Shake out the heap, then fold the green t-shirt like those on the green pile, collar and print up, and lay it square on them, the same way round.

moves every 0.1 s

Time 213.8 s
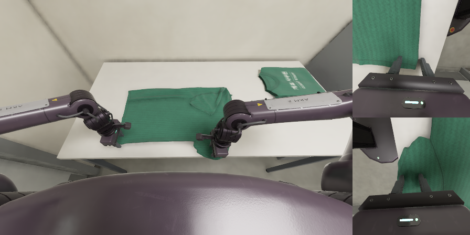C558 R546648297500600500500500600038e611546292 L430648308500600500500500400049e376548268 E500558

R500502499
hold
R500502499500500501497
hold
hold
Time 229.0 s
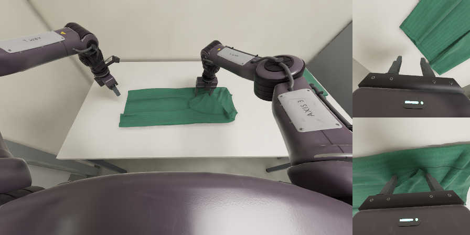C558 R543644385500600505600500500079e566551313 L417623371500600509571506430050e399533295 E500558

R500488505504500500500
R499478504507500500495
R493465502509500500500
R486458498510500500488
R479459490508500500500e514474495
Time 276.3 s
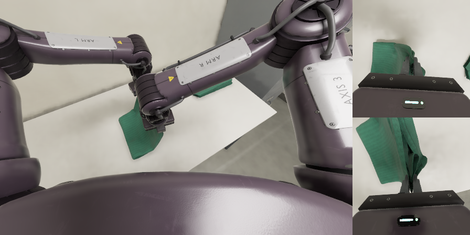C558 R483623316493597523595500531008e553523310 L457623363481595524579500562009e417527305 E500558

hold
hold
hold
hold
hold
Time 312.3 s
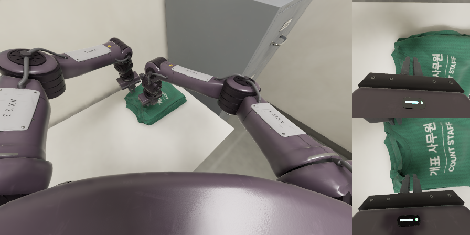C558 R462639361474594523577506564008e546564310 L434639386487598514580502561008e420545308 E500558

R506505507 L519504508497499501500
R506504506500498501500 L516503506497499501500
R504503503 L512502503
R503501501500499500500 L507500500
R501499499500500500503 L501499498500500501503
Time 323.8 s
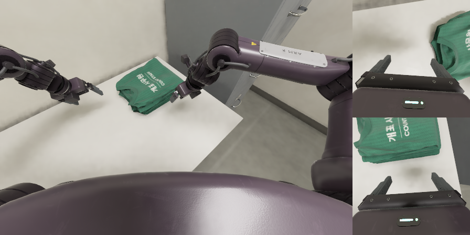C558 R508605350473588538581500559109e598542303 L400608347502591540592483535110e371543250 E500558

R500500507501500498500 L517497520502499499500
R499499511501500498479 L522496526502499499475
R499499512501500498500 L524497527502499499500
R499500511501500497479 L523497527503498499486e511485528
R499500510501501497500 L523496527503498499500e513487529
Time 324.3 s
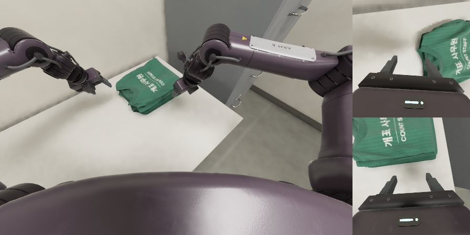C558 R506605356477589539581495559079e593540305 L412606362502590544591480537075e376536264 E500558

R499500510501501498492 L523495527503499499490e514491529
R499500511501500498500 L523498526503499498500e515493528
R499499511501500497491 L524497527503499498490
R499499511502500497500 L524497527503499499500
R499500512502500498492 L524497527503499499490
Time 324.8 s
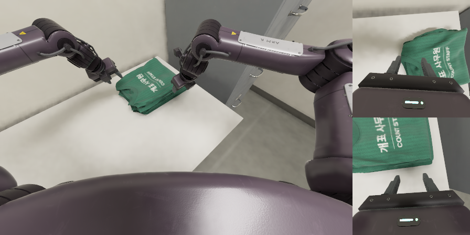C558 R505606363482589541580489558056e587539307 L424605378504587548589475537048e384532279 E500558

R500500512501500498500 L524498526503499499500
R500499511501500498492 L524498526503499498492
R499499511501500498500 L524498526503499498500
R499500511501500497492 L524498526503499499494
R499500511501500497500 L524498526503499499500
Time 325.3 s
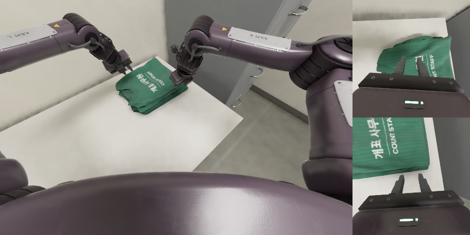C558 R504606370486589543580485558038e582538309 L437605393505585553588471538030e395532292 E500558

R499500511501500498492 L524498526503499498494
R500500512501501498500 L524498526504499498500
R500501512501501497493 L525498525503499499494e529502520
R500501511501500497500 L525498525503499499500e532501520
R500500511502500498492 L524499526503499499494
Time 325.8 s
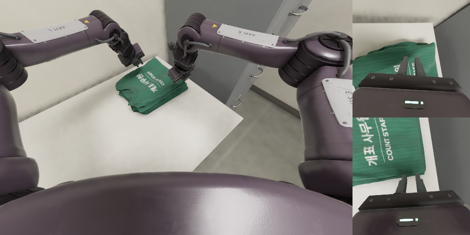C558 R504607377491589544579480558017e575538311 L450605408507582557586466538013e409533302 E500558

R499500512502500498500 L524499526503500498500
R500501512501500498494 L525498525503500498496
R500501511501500497500 L525499525503499499500
R500501511 L524499524503499499500
R500500509501500498500 L519499519503499499500
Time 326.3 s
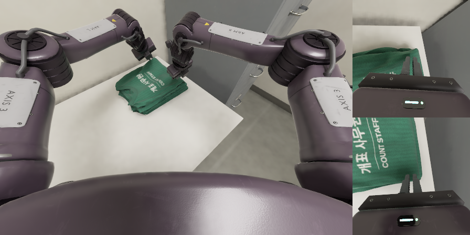C558 R503608384495589546578476557008e569537312 L463605423509579561585462537007e428537310 E500558

R500500506 L514499512
L507498505501500499500
R500499499500501500503 L502499499501500499503
R500500498500500500503 L499499498501500500503
R500500499500500500503 L499499498500500500503
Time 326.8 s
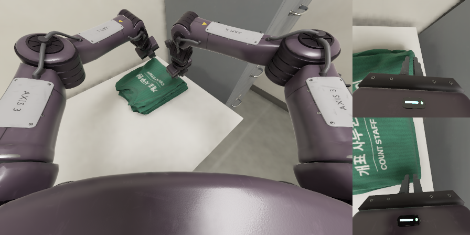C558 R503608385496589546578474557011e567537312 L466604426510578562584460537010e434539312 E500558

R501500499500500500497 L500499497500500500497
hold
L500499498
L500499498500500500504
hold
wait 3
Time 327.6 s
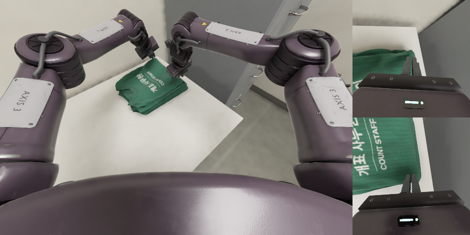C558 R503608385496589546578475557003e567537312 L466605426510578562584460537004e434539312 E500558

R500499499 L499500497
hold
hold
R500499499
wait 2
R501502499 L501501498
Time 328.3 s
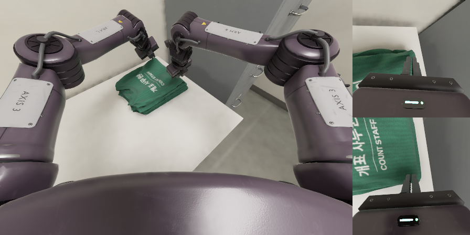C558 R503608386496589546578475557003e567537312 L466605426510578562584460537004e434539312 E500558

R501504499 L501503498
R501507500 L501505498
R501509500 L502507499
R501510500 L502508500
R501510500 L502509500
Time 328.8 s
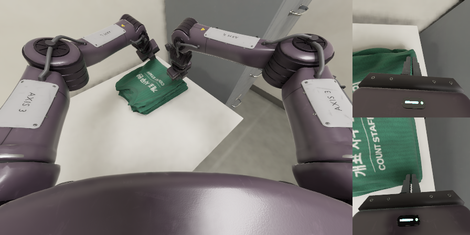C558 R503612386496589546578475557003e566540312 L466608426510578562584460537004e435542312 E500558

R501509500 L503509499
R502509501 L503509500
R503508501 L503508501
R503507501 L504508501
R504505501 L504508501
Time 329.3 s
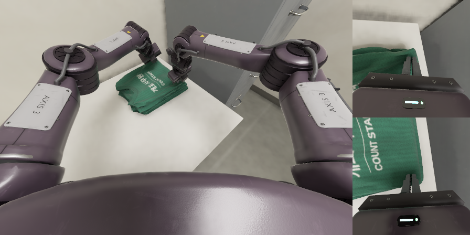C558 R504618387496589546578475557003e566542313 L468614428510578562584460537004e441546313 E500558

R504505501 L504509501
R504506502 L504509501
R505506502 L504508501e532518497
R505505503 L504508501501499500500e531520496
R506504503 L506505500e526520495
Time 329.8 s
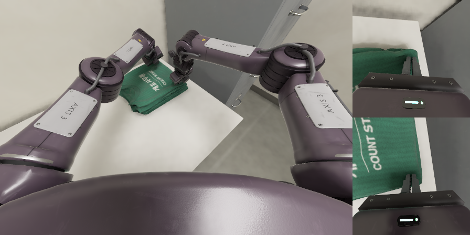C558 R506621389495589546578475557003e567544313 L470619431509578562584460537004e454554312 E500558

R505504502 L506502499500500500500
R505503502 L504501497
R503502501 L500502496
hold
hold
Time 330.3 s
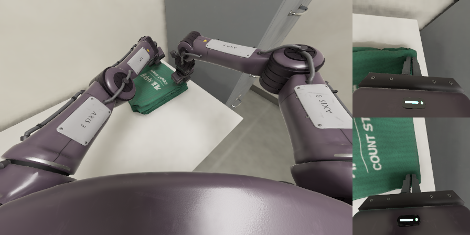C558 R507622391495589546578475557004e568545313 L472621433509578562584460537004e458558311 E500558

hold
R502494500 L499492496e494490502
R502485499500500499505 L498484495500500500505e487476505
R501475498500500500500 L496474491e479468505
R500468495500500501512 L493468486500500501511e473466503
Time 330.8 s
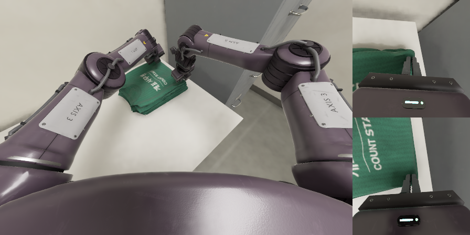C558 R508616390495589546578475557003e568542312 L472615431509578562584460537004e451547312 E500558

R500469491500500502500 L489468480499501501500e465469500
R500475488499500503519 L486475474498501501510
R501479488499500503500 L484481472
R502483487499500503507 L483485471498501501508
R503485487499500503500 L482487471497501501500
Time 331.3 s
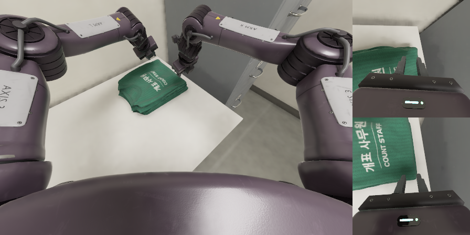C558 R508603385491589545579479557030e575536311 L464601420508579561585463537030e428530309 E500558

R503486486499499503508 L482488471497500500508
R503487486499500503500 L481489471497500500500
R503487487500501502508 L481489471497500501508
R502487488500500502500 L480489471496500501500
R503487488500500502507 L480489471496500501507e482489485
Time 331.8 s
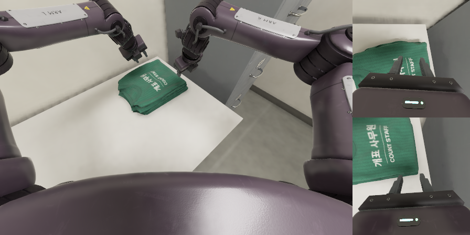C558 R510596378486589544580484558046e581534308 L453595404507582557586465539046e411523300 E500558

R503488487500501502500e507494496 L480490471496500501500
R503488487500501502508e507490495 L481490471496500501508
R503488488500500502500e507491495 L480489471496500501500
R503489488500500502508e507492495 L480490471497500501508
R503489488e507492495 L480490472497500501500
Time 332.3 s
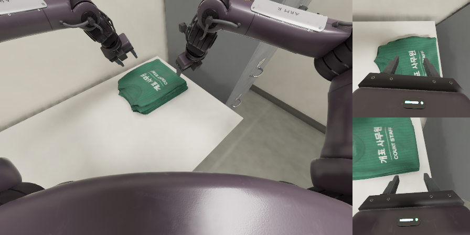C558 R511589372483588544581487557069e587529305 L442588389506585552586469540069e399517289 E500558

R504490487500501501508e507491494 L480491472496500501508
R503491487500501502500e507492494 L480491471496500501500
R503490488500500502507 L480491471497500501507
R504491488500500502500 L479492471497500501500
R504492488501501502508e508495494 L479493471496500501508
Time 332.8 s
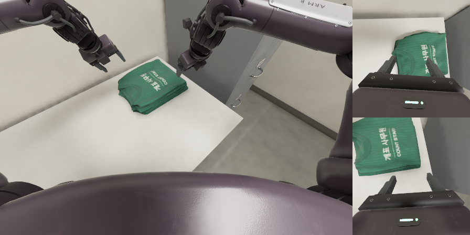C558 R513584366481587545582489556084e592525302 L430584373505588547587473542084e388517277 E500558

R503493488 L480494471497500501500
R504494488500500501507 L480494471497500501507
R504495488500500502500 L479495471496500501500
R504496488500501502507e507496494 L479496471497500501507
R504496489500501502500e506495494 L479497471497500501500
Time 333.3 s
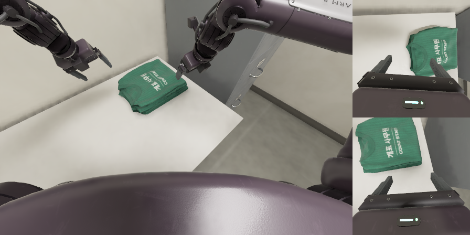C558 R514581360479586546583491555106e596523298 L418581357504591542587477543106e379522264 E500558

R503497489500500502504 L479497471497500501504
R503498491 L484498477497500501500
R503500493500500501500 L489499484
R502500496 L495499492
R501500498 L499499497
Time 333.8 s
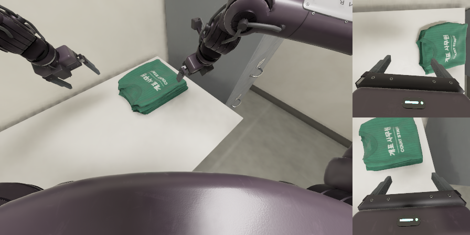C558 R515581356477586546584493554110e600523297 L410581347503592538587479544110e375528256 E500558

hold
hold
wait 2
L502499499
R501499499 L502498500
hold
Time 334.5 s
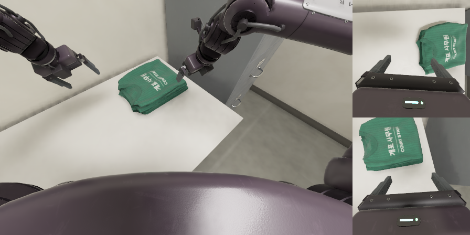C558 R515580356477586546584493555110e599523297 L410580347503592538587479544110e375527256 E500558

hold
hold
hold
hold
hold
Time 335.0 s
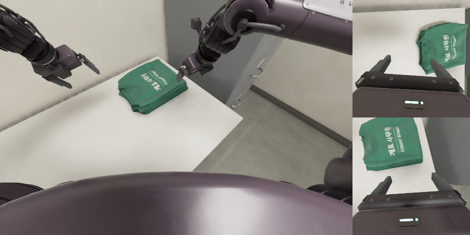C558 R515580356477586546584493555110e599523297 L410580347503592538587479544110e375527256 E500558

hold
hold
hold
hold
hold
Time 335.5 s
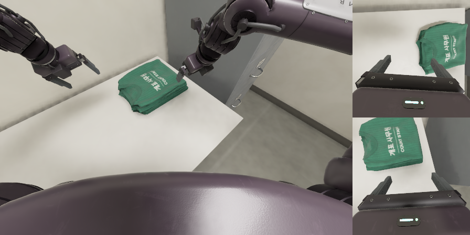C558 R515580356477586546584493555110e599523297 L410580347503592538587479544110e375527256 E500558

done
